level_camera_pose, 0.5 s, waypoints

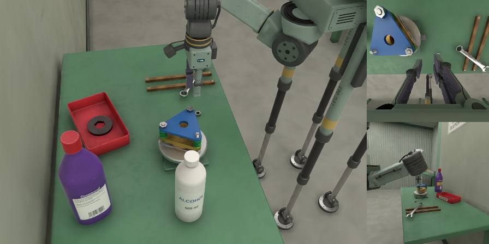R 46 654 743, 0 100 -1, -17 1 99, 27. Base. Camera 816, 1 73 68, 100 -2 0
R511663436500600499483501599027 B500500500

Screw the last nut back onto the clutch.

R515678445500600500409500541027
